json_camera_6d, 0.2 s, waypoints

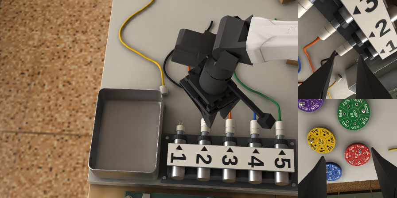R 89 -457 1285, 13 42 90, -2 91 -42, 75. L 144 43 1056, -11 49 86, -80 47 -37, 38. Camera 1087, -9 -43 -90
{"right": {"position": [0.089, -0.457, 1.285], "rotation": [0.992, -0.036, -0.121, -0.018, 0.909, -0.417], "gripper": 0.075}, "left": {"position": [0.144, 0.043, 1.056], "rotation": [0.588, 0.734, -0.340, -0.801, 0.469, -0.372], "gripper": 0.038}}

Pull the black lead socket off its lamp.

{"right": {"position": [0.089, -0.457, 1.285], "rotation": [0.992, -0.036, -0.121, -0.018, 0.909, -0.417], "gripper": 0.075}, "left": {"position": [0.150, 0.036, 1.062], "rotation": [0.340, 0.858, -0.384, -0.921, 0.221, -0.321], "gripper": 0.038}}
